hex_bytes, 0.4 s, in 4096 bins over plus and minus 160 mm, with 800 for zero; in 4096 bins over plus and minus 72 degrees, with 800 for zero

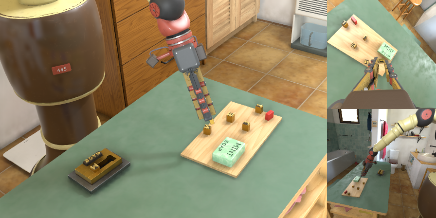R 58 682 940, 29 91 -30, 3 -32 -95, 17. Camera 1592, -4 58 81, 100 7 0

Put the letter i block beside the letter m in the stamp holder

3EF9AA7587DB7A2CCEE60
